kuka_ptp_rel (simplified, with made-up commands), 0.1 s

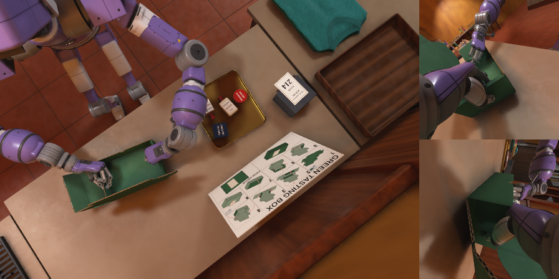R joints 52 50 -46 115 27 -22 -50, 548 -114 47, 89 -1 -45, 1 100 1, 0, tips 14 39 123, 23 51 125, 6 50 124, -10 43 55. L joints 82 40 -52 87 95 -74 -61, 520 112 50, 1 -8 -100, 5 100 -8, 7, tips 15 -38 123, 25 -60 124, 6 -60 124, -10 -43 59. Torso joints 334. Base. Camera 711 245 1179, -14 6 -99, 42 91 0

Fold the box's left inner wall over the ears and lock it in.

R: GRIP(0.6)
L: GRIP(0.0)
